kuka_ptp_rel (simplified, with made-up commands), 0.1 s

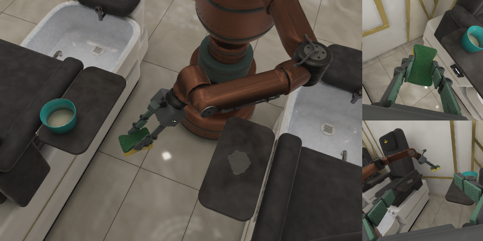R joints 41 35 2 117 -80 71 -23, 480 -41 339, 17 97 -15, 98 -18 -3, 138. L joints 37 90 -28 83 -89 52 3, 679 553 135, 64 -2 -77, -2 -100 1, 44. Torso joints 346. Camera 800 1045 1056, -25 -46 -85, -92 40 5

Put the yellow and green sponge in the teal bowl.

L: PTP_REL {A1 2.99, A2 -2.99, A3 -0.81, A4 -2.31, A5 -0.60, A6 1.54, A7 -2.77}
L: GRIP(42.1)
